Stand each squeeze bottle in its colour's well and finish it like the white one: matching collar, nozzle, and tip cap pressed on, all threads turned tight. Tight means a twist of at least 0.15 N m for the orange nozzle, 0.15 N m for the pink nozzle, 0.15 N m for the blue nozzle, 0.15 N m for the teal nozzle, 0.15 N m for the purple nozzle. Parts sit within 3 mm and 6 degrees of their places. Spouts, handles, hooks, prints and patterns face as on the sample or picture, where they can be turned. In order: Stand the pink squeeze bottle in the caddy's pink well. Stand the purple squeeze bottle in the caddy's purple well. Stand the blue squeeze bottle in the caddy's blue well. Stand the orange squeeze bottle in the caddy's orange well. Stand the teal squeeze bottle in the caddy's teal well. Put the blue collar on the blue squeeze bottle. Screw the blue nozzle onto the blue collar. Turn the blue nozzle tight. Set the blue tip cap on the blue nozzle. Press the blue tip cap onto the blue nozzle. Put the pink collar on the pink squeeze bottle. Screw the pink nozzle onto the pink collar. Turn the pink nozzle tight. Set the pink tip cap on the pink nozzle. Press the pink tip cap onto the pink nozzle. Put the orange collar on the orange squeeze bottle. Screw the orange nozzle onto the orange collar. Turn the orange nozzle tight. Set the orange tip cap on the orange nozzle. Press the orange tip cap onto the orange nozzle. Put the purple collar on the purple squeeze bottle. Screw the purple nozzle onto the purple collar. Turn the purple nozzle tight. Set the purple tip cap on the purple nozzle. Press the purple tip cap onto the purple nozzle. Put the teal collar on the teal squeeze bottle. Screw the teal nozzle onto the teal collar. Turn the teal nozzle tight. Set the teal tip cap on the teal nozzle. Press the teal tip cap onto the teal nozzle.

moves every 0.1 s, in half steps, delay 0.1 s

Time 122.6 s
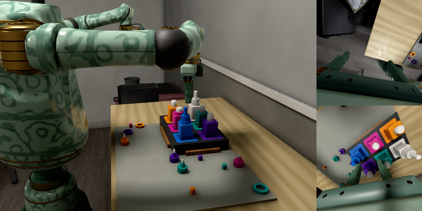C519 R526571464498600501517499599047e507516395 L461551583501600499524499403110e390511589

R561524424500466500500
R560536425500466500500
R560540425500466500500
R557546428499466499500
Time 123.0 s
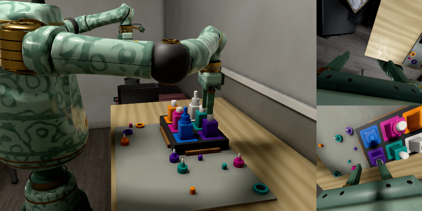C519 R539576448497600502491498600047e506522385 L461551583501600499524499403110e390511589

R555552432499464499500
R553556434500464500500
R550554436501466499500
R546550443500466497500
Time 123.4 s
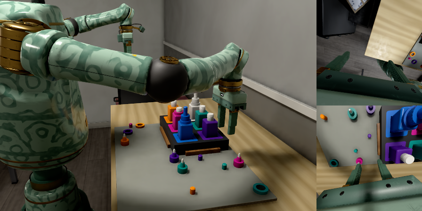C519 R550586436497600501469498595047e504530380 L461551583501600499524499403110e390511589

R537542454500466497500
R523534472499472499500
R512526487499478499500
R504514496
